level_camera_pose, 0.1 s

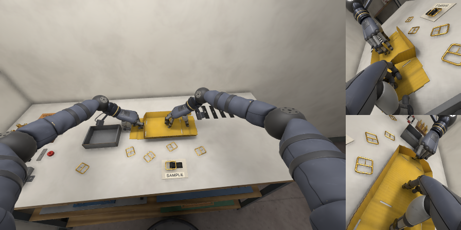R 30 568 475, 0 100 2, -100 0 0, 92, tips 14 -4 125, 22 97 127, 4 108 124, -13 102 122, -28 101 104. L -207 584 457, 9 100 1, -99 9 -4, 24, tips 17 -20 106, 16 -74 108, 6 -43 74, -10 -40 66, -21 -39 60. Base. Head 0 46. Camera 582, 0 72 70, 100 0 0
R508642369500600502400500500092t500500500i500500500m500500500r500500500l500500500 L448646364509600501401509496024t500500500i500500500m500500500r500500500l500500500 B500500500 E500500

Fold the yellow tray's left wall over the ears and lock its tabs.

R509649369503600500400503500077t502521502i498493501m500491502l500499500 L450647365509600500401509496024
